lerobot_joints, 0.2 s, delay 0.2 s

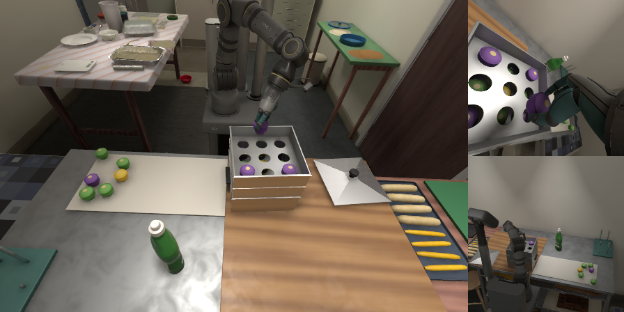R joints -13 2 22 100 -40 74 74, 431 129 1142, -9 -15 -99, 85 -53 0, 27, tips 13 11 104, 13 65 105, 5 37 55. Torso joints 581. Base. Camera 959 38 1554, -69 2 -73, -2 100 4
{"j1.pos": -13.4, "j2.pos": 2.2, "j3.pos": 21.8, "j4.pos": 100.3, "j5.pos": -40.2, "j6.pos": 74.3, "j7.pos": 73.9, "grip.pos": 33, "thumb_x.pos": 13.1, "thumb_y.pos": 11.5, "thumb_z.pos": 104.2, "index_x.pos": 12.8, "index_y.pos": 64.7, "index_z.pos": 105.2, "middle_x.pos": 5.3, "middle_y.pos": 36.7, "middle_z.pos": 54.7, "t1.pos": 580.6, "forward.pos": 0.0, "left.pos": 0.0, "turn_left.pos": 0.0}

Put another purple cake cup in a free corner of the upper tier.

{"j1.pos": -21.6, "j2.pos": 11.1, "j3.pos": 27.3, "j4.pos": 98.2, "j5.pos": -44.6, "j6.pos": 76.9, "j7.pos": 86.0, "grip.pos": 15, "thumb_x.pos": 13.6, "thumb_y.pos": 18.8, "thumb_z.pos": 103.4, "index_x.pos": 13.5, "index_y.pos": 57.2, "index_z.pos": 104.4, "middle_x.pos": 5.2, "middle_y.pos": 36.7, "middle_z.pos": 54.6, "t1.pos": 580.6, "forward.pos": 0.0, "left.pos": 0.1, "turn_left.pos": 0.0}
